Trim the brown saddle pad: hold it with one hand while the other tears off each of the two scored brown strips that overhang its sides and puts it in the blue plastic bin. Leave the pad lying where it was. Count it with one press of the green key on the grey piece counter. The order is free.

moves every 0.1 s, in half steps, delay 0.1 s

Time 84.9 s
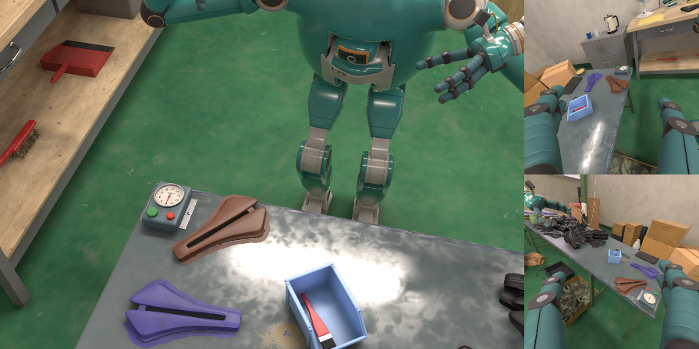C549 R481677537535529411410483459126t500425646i512574647m488574647e425725600 L579681475410540482496533594126t500575645i512426647m488426647e665723500

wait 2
R504500500502498495500
R513500499504492488500
R522500500508486482500
R529500501513482473500
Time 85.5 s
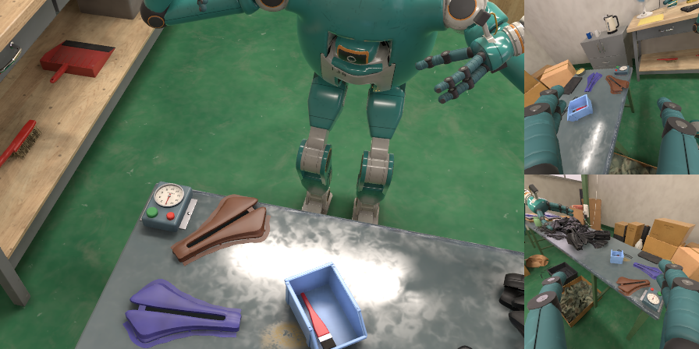C549 R484677537543528414412492453126t500425646i512574647m488574647e425726599 L579681475410540482496533594126t500575645i512426647m488426647e665723500

R535496505515480464500
R538490508521476455500
R541484509524470447500
R539476510530466440500
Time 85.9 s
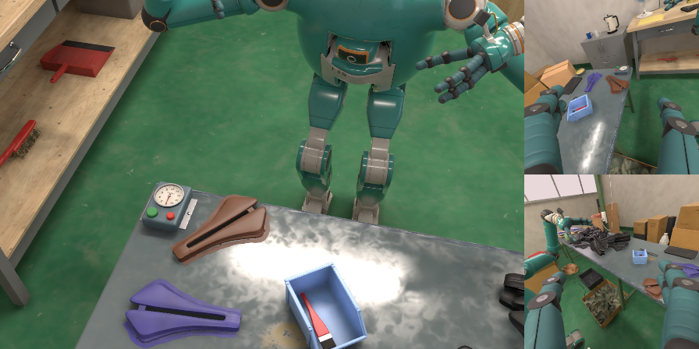C549 R491675539562524426422522442126t500425646i512574647m488574647e426729598 L579681475410540482496533594126t500575645i512426647m488426647e665723500

R533464512535464432500
R525454514541462425500e509526494
R511444511548460418500
R490434502557456412500
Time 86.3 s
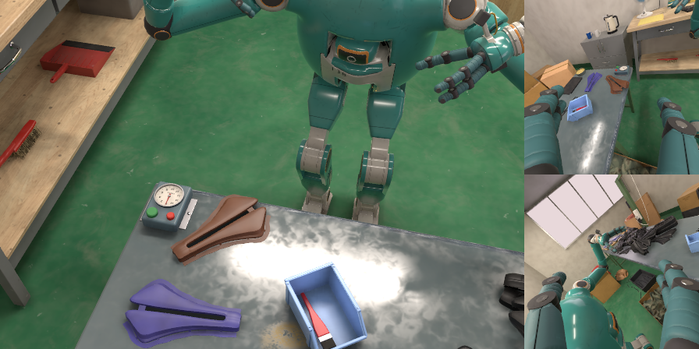C549 R499666542587500451465571439126t500425646i512574647m488574647e428734596 L579681475410540482496533594126t500575645i512426647m488426647e665723500

R469428487563454405500
R446432468568452403500e514532488
R422440447573448399500e515532490
R401456422579446397500
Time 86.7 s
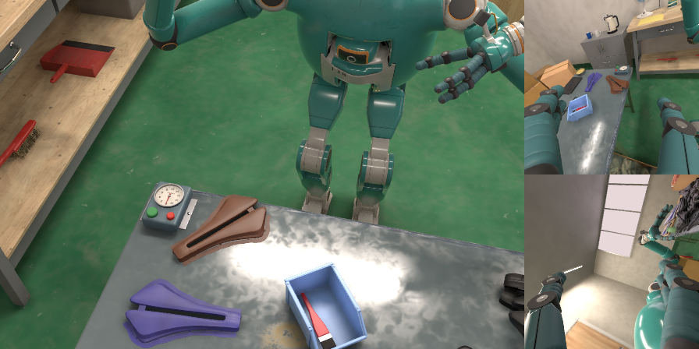C549 R491650539584454472543589484126t500425646i512574647m488574647e431741593 L579681475410540482496533594126t500575645i512426647m488426647e665723500

R387482393584444394500
R383518366585442392500
R385560344589440390500
R400606329591438389500
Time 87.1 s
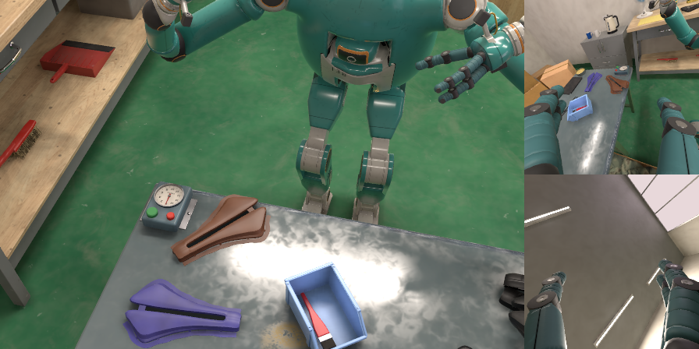C549 R465648513545421459582518554126t500425646i512574647m488574647e436749588 L579681475410540482496533594126t500575645i512426647m488426647e665723500

R428636329590442392500
R465634346581454407500
R496624363574462418500
R507608380572464421500
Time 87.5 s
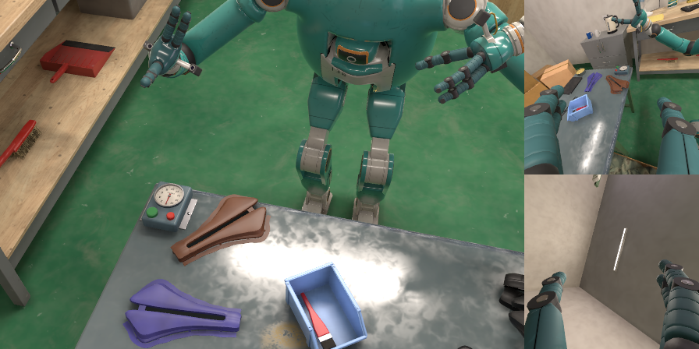C549 R451675476513439422533428562126t500425646i512574647m488574647e440754582 L579681475410540482496533594126t500575645i512426647m488426647e665723500

R512596396571464419500
R521590414570466422500
R536590434569470426500
R545588451569474431500
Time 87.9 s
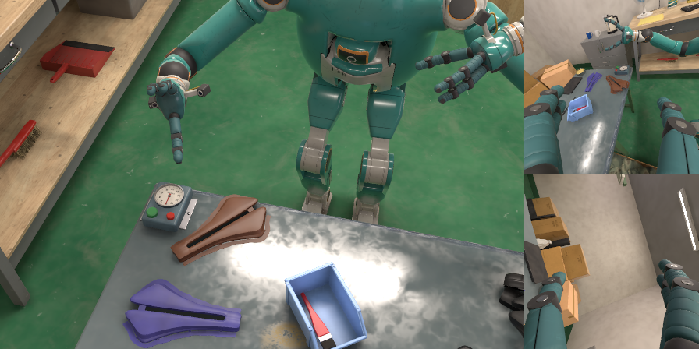C549 R455698454512480403468406515126t500425646i512574647m488574647e440749572 L579681475410540482496533594126t500575645i512426647m488426647e665723500

R552582468568476438500e498472462
R556576484566480445500e495470465
R558568498564484450500e495472467
R551564507561486458500e498476473
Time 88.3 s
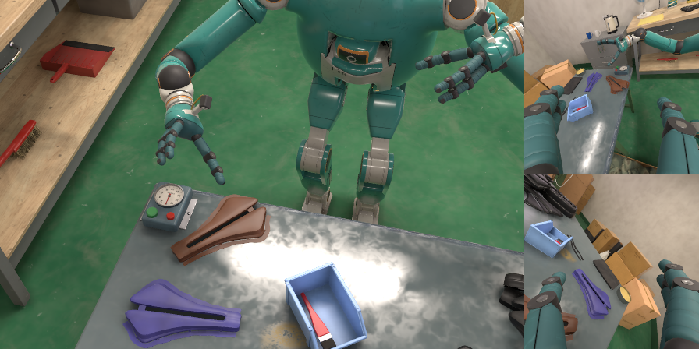C549 R469719447532524408430441460126t500425646i512574647m488574647e439744564 L579681475410540482496533594126t500575645i512426647m488426647e665723500

R527574508555492471500e504486477
R506590509551498481500e510500483
R497592510544500486500e512508487
R499578513539500489500e511508489
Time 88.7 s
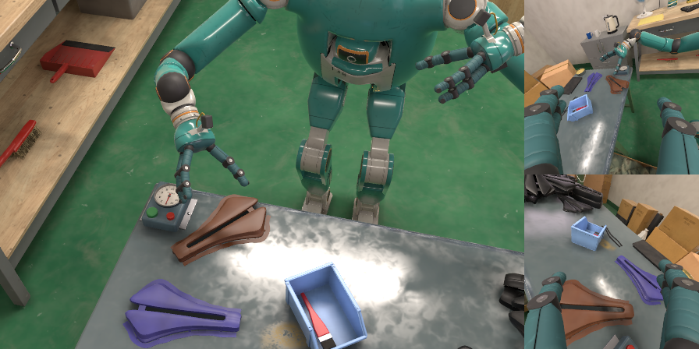C549 R473735449541548422424471442126t500425646i512574647m488574647e441743560 L579681475410540482496533594126t500575645i512426647m488426647e665723500

R500564515534500493500e509506490
R501548513526500494500e508504493
R500536511518500497500e507504495
R501524508512500497500
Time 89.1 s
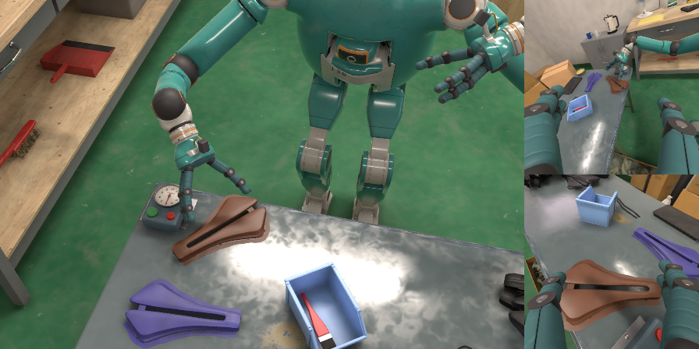C549 R473750453544563436423490437126t500425646i512574647m488574647e443745558 L579681475410540482496533594126t500575645i512426647m488426647e665723500

R502512504508500499500
hold
hold
R502514499t500502500i500498500m500498500 L493504503510500504500t500497500i500503500m500503500
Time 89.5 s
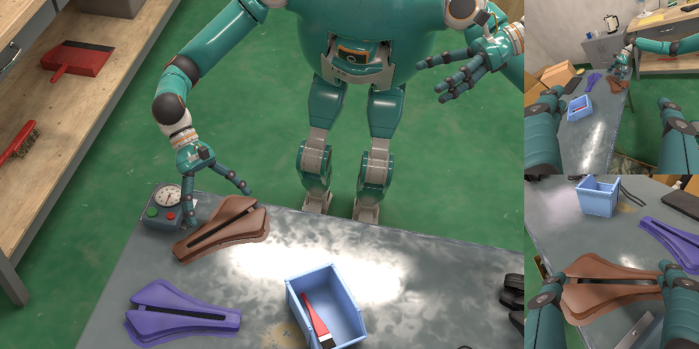C549 R473751453545565438423493437126t500425646i512574647m488574647e443744558 L579681475410540482496533594126t500575645i512426647m488426647e665723500

R503526497498500501500t500511500i500489500m500489500 L486506508519500510500t500489500i500511500m500511500
R505532496t500508503i500494502m500494502 L482510509526500511500t500488500i500512500m500512500
R505530496t500501499i500499499m500499499 L479510511529502512500t500490500i500511500m500511500
R506530498500498500500t500501499i500497499m500497499 L479510511531502511500t500493500i500511500m500511500
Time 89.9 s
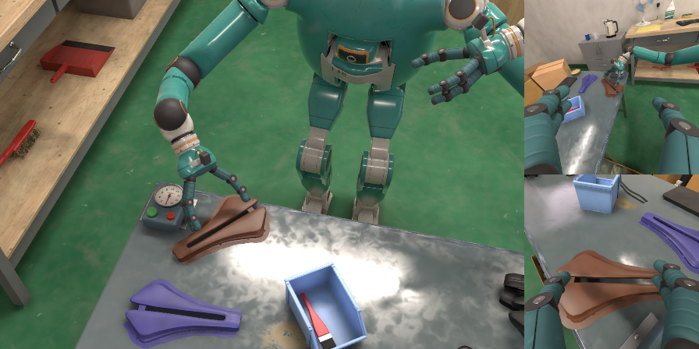C549 R474757453545564438423493437117t500433647i512567648m488567648e445747559 L576683477408536488495518598109t500564646i512437647m488437647e663727500

R506530498t500501498i500498499m500498499 L479510511531500511500t500494500i500511500m500511500
R504526498t500503499i500497499m500497499 L480508510531500511500t500494500i500511500m500511500
R500520500t500507501i500495501m500495501 L483508511532502511500t500494500i500511500m500511500
R500518500t500519503i500485502m500485502 L483506511532502511500t500493500i500511500m500511500
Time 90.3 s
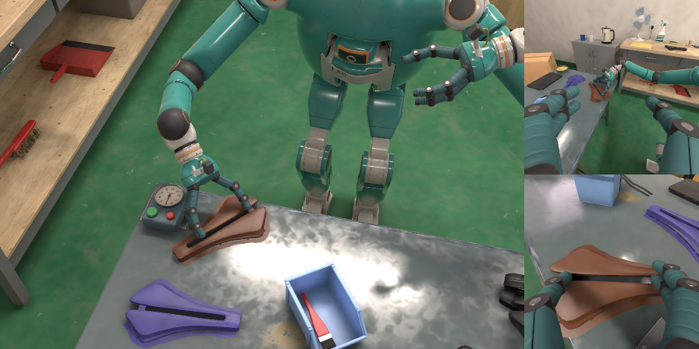C549 R475762452545564438423493436112t500434645i512564647m488564647e446749559 L571684480405530497495494600089t500556646i512450647m488450647e661731500

R502520499500498500500t500523503i500483502m500483502 L482506509532502511500t500492500i500511500m500511500
R510522498501494502500t500514502i500492501m500491501 L482506509532502511500t500491500i500512500m500512500
R523522497500486504500t500502500i500504500m500503500 L481508508534502510500t500491500i500512500m500512500
R538518498502480504500t500494499i500509499m500506500 L483506507534502510500t500491500i500512500m500512500
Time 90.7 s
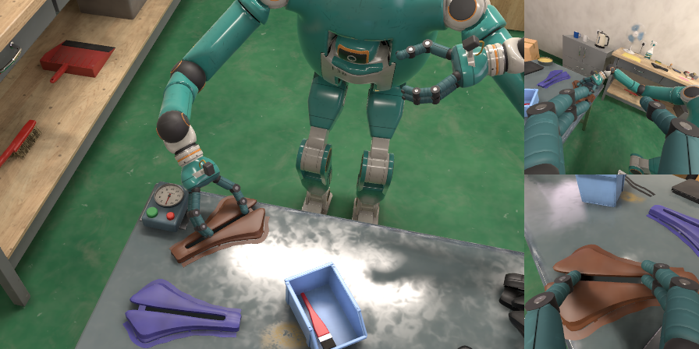C549 R476763452548563439425493434085t500450648i512550649m488553648e447750558 L568685482403522505498469595066t500547646i512464647m488464647e659736501

R549518497501476502500t500491499i500508499m500505500 L485504506534502510500t500491500i500512500m500512500
R553518498501474502500t500489499i500506499m500505499 L485504506533502508500t500489500i500513500m500513500
R551516499503472501500t500489499m500506499 L486504508533502508500t500488500i500507500m500507500
R552516500503472501500t500488499i500503499 L488504507536502509500t500487499i500506499m500506499
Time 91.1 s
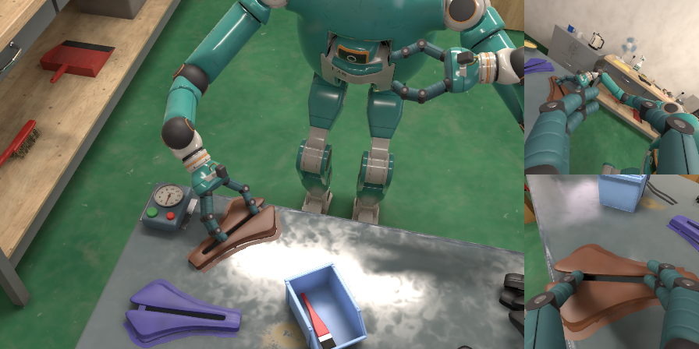C549 R486763452557563448438492422091t500449647i512559648m488556648e450749552 L564686484402513512503445584040t500535646i512478647m488478647e657740503

R552516500501474502500 L489504505536502509500t500487499i500504499m500504499
R553516502501474502500m500505499 L489504505535504507500t500496499i500504499m500504499
R553516502501474502500t500490498i500501500 L489502505535504507500t500489496i500511497m500511497
R554516504501474502500 L488502503535504507500t500495500i500501500m500501500
